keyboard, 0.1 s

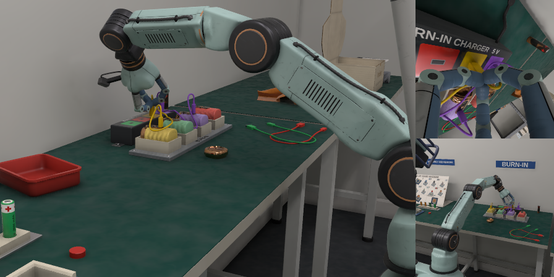R -134 304 1477, 23 78 59, 33 -63 70, 0, tips 0 -9 132, 7 0 135, -7 0 135. Base. Camera 381, 1 26 97, 100 -3 0

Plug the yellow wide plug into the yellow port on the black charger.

> r1 z29 thumb 0 1 0
